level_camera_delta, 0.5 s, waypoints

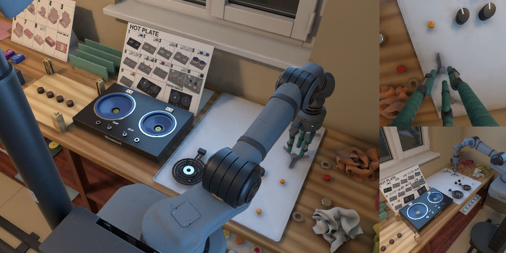R 400 926 823, 0 100 0, -100 0 2, 36. Base. Camera 982, 0 70 71, 100 -1 0

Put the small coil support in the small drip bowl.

R500526502501497500500 B500500500
